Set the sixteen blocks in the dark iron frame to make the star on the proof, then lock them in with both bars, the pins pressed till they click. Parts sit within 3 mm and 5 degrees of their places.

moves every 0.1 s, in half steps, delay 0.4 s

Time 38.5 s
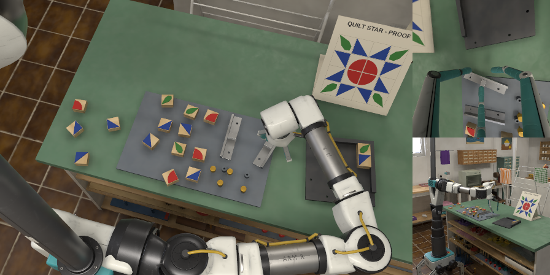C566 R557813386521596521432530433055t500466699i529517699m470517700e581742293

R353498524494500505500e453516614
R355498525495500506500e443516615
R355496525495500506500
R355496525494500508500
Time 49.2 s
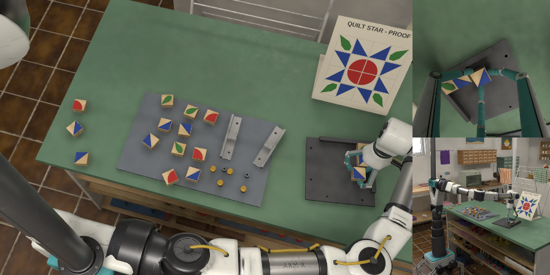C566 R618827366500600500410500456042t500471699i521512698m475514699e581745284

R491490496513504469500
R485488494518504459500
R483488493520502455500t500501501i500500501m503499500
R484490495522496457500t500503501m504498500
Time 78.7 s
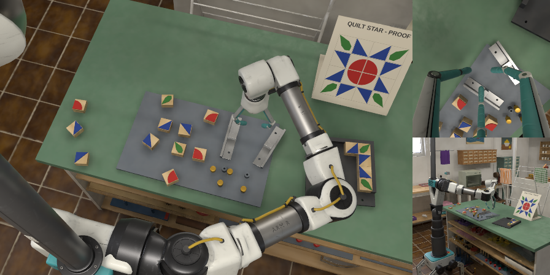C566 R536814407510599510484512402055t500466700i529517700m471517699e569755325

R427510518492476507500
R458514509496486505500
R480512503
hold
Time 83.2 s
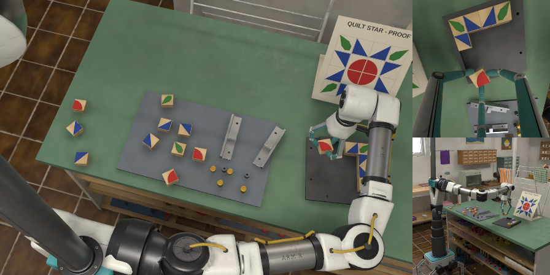C566 R594814382499600500421500439038t500474699i517511698m475516699e580748295

R513512492
Ri498499499m507493498
Ri499499499m506493498
hold
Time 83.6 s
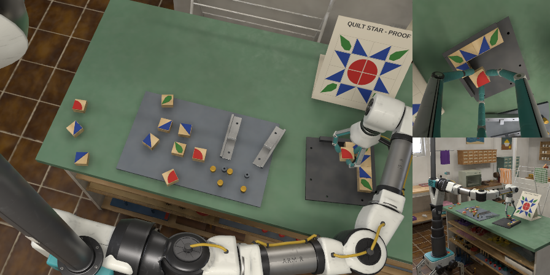C566 R607816377500600500411500455038t500474699i517510699m475516699e580748292

R496496499i501500500
hold
Ri498499500m507493498
Rt500506499i497498500m508492498
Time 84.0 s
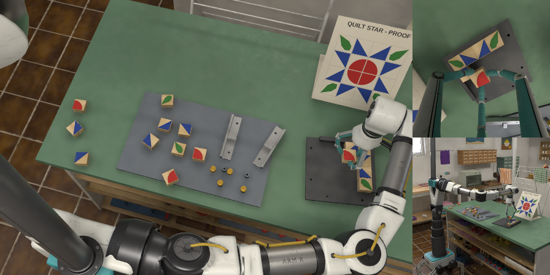C566 R610817377501600500409501458038t500474699i517510698m475516699e580748291

R496496499t500507498i496498499m509491497
R496494499502500501500t500505499i500501500m506492498
Ri500501500m505493498
hold
Rt500506499i499499500m507493498
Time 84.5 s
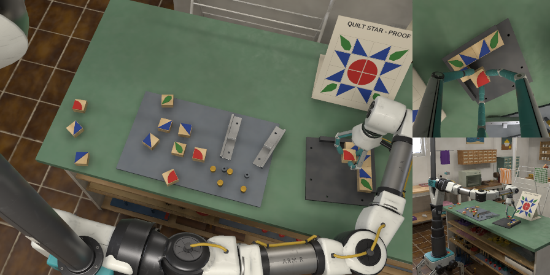C566 R610817377501600500409501458037t500474700i517510698m475516699e580748291

Rt500505499m506494498
hold
R497500498t500506499m507492498
R499514494497502500500t500508498i496498498m510490497
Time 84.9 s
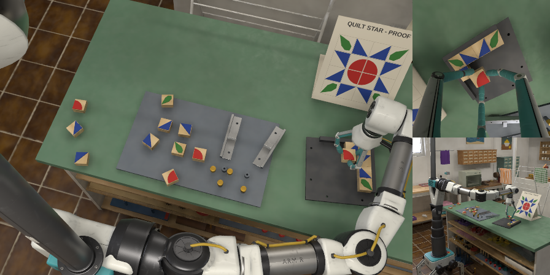C566 R609817377500600501409501458038t500474700i517511698m475516699e580748291

R500532490497504500500i495498498
R499544492m510490497
R498546493
R498536496
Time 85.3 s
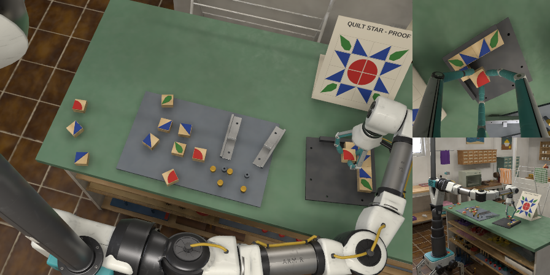C566 R609817377500600501409501458038t500474700i517510698m475516699e580748291

R497524498t500506499i497499500m508492498
R498512499t500502500i499500500m503497500
Rt500499500i501500500m499500500
Rt500499500i501500500m499500500
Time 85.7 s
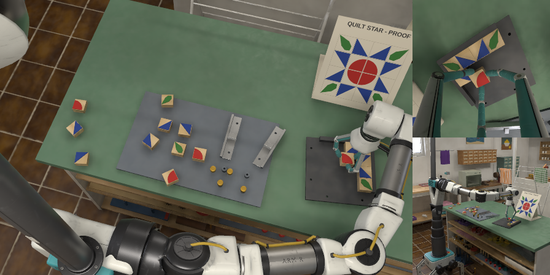C566 R610823376500600499409500460037t500474699i516510698m475515699e580749291

Rt500498500i502501500m498501500
Rt500498500i502501500m498501500
Rt500496500i503502500m497501500
Rt500497500i504503500
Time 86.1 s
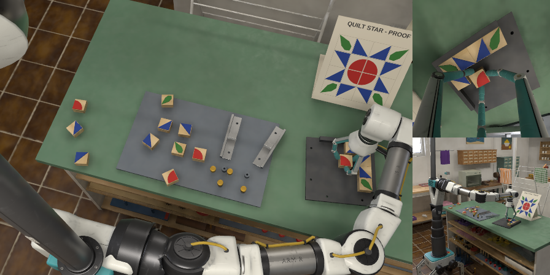C566 R610827376500600500408500460038t500473700i517510698m475516700e580750291

Ri506503501m500499500
Ri506503501m502498500
R497496498501500498500
R493494502506498485500
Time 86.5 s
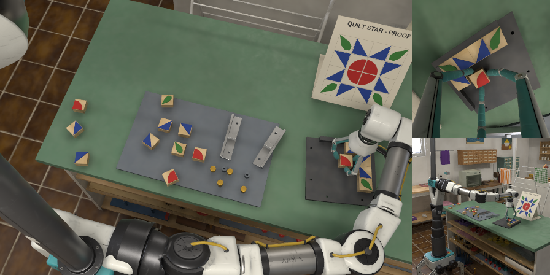C566 R610827376500600500408500460044t500470700i519512698m472517700e580750291

R489492504513496469500
R484490501518496459500
R482490497520496455500t500503500i498499501m503498500
R484490495522494457500t500503499i498499500m503498499
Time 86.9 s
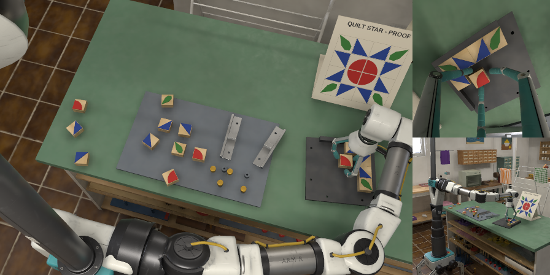C566 R610827376500600500408500460049t500469700i526515699m473516700e580750291

R488492496520486460500t500507498i492495498m508495498
R498494499516476472500t500501500i499499500m501500500
R512496501510468483500t500503500i496497499m504498499
R520498503506474492500t500507499i492495498m508495498
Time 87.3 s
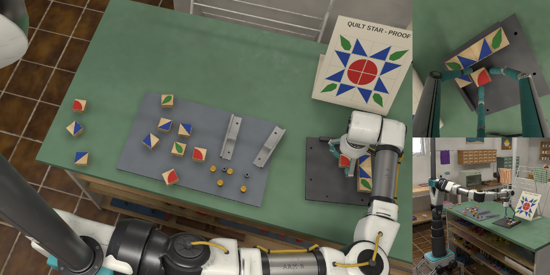C566 R610826377516599506410517459049t500469700i526515699m473516700e581747283

R523498502t500511497i487492496m513492496
R515498503t500497501i503502501m497502502
R509496504m494503502
Rt500493502i504502502m494503502
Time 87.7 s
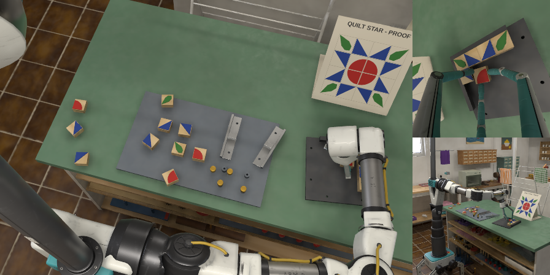C566 R610825377535592520421540453039t500474699i522513699m478513699e581743275

Rm497501501
Rm499500501
Ri499499500m500499500
Rm502498499
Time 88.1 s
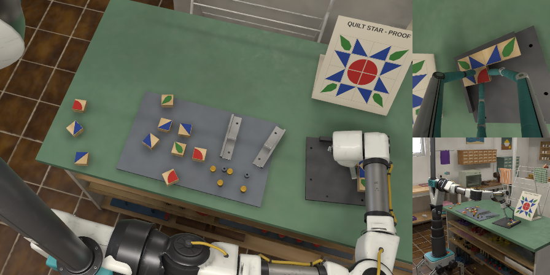C566 R613825378535591523425542448038t500475699i522514699m478514699e581742273

Ri498498499
R494494495t500496500i502500499m499500499
R486488489m498501499
R478470486500498500500t500495500i504502499m496502499
R476444489497496500500t500495500i504503500m495503500
R458430496493488500500
R426438503487478501500
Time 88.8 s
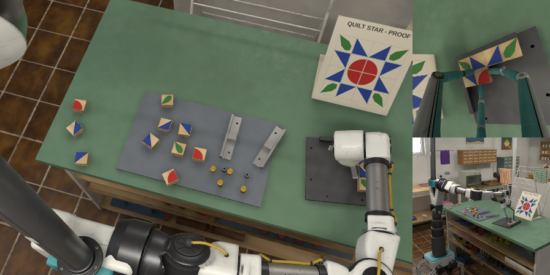C566 R614825378535591524425542448043t500473699i524514700m476514700e581742273

R391458507483468503500
R370476508480464503500
R361488507479462505500
R360492508479460505500
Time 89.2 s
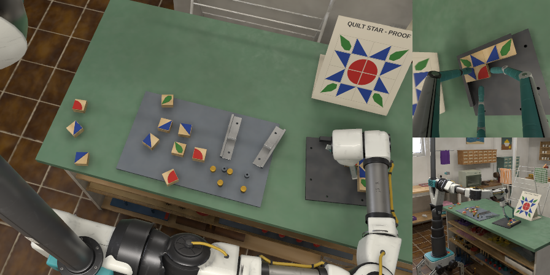C566 R610819377534591523426541446054t500466699i529517699m471517699e581740271

R360494508479460505500e502520548
R360496508479460505500e501520556
R360498508482460504500
R358498510482460507500
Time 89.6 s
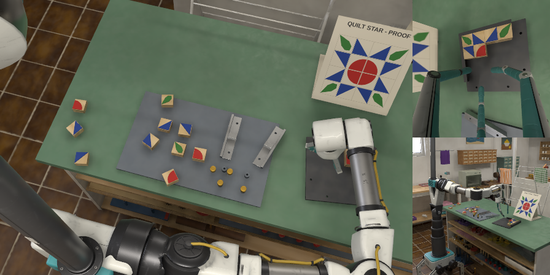C566 R591814378529593520438535430055t500466699i529517699m470517699e581742274

R358496510482460507500
R358496507482460507500
R360496508485460507500
R358498507485460507500
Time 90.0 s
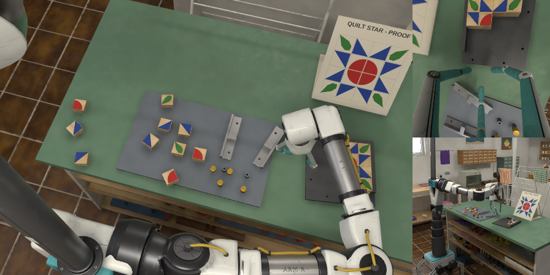C566 R571814379524596516452526416055t500466699i529517699m470517699e581745283

R358498507486458509500
R360498508486458509500
R360496508487458511500
R360496508488460509500
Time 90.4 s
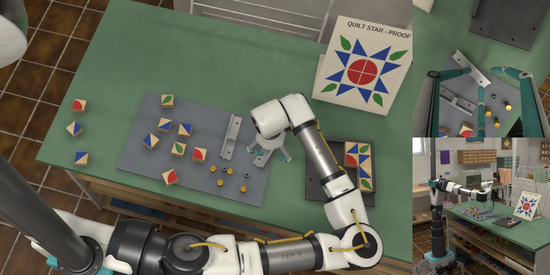C566 R546814380517598511475515404055t500466699i529517699m470517699e579750296

R361496507490460510500e457518592
R365498508490458510500e458500591
R381500507490460510500e464494576
R404508506492462511500
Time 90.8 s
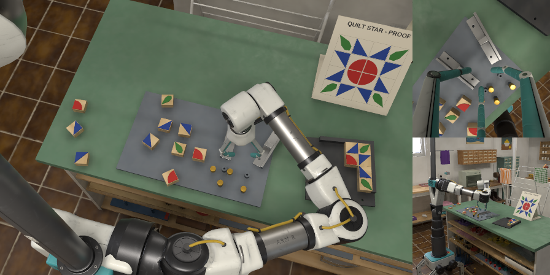C566 R523814381510599507497507400055t500466699i529517699m470517699e575756312

R430512503493470510500
R460514500
R481510499
hold
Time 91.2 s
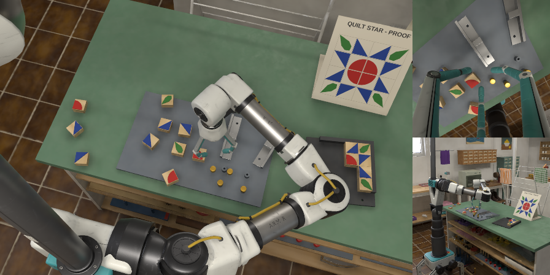C566 R501814382504600502520501402055t500466699i529517699m470517699e567758328

hold
hold
hold
hold
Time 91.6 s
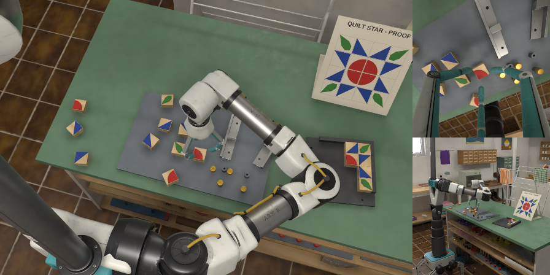C566 R492816382500600499532499405055t500466699i529517699m470517699e563759333

hold
R500500497
R500500497500498500500
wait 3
R497514498501500498500
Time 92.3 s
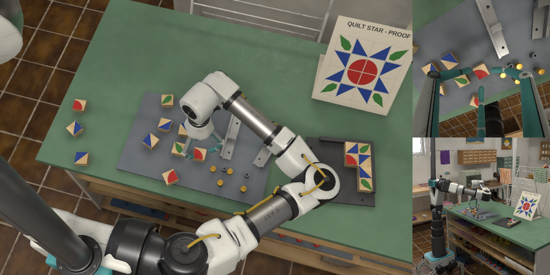C566 R492816382500600499533499405055t500466699i529517699m470517699e564759333

R495532496
R495548496
R497552498t500502500i498499500m502499500
R497544498t500508500i493496500m507496500
R497534498t500512500i490494500m510494500
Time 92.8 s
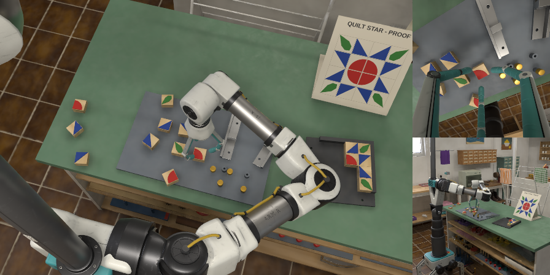C566 R492817382500600499533500406055t500466699i529517699m470517699e564760333

Rt500501500i499499500m501499500
R498508499t500504498i496498498m505496498
Rt500508497i492495497m510492496
Rt500510497i488493496m513491496
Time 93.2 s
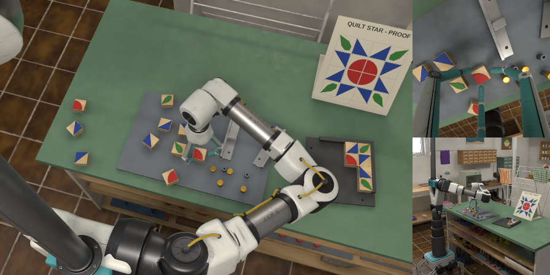C566 R492825382500600500533500406050t500469699i527516699m473516699e563763332

Rm512490497
Rt500509498i491495498
R497488498t500507498i493496498m510491497
R497468498t500507499i494497499m509492498
